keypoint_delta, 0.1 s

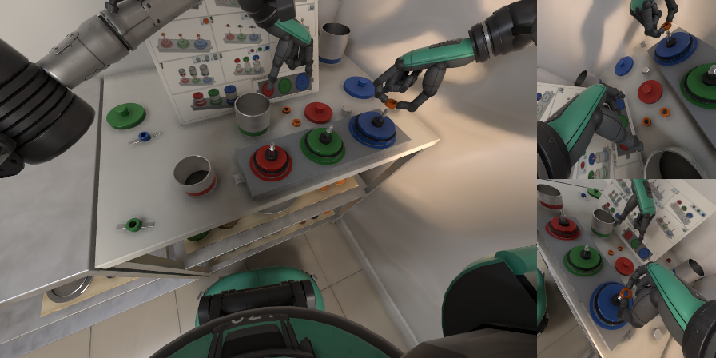R 277 257 337, -11 98 -14, -79 0 61, 10, tips 17 30 106, 18 64 108, 6 45 63, -10 43 56, -22 42 51. L 62 257 428, 1 100 1, -88 1 -47, 67, tips 15 9 124, 16 -103 125, 6 -44 81, -10 -40 66, -21 -39 60. Base. Camera 351, 3 87 49, 100 -4 0

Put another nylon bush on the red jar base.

R500500500492500506508500494t500504498i501495498m500500500r500500500l501499500 L500500500496500498504500502t500504499i498498499m501501493r500500500l500500500 B500500500
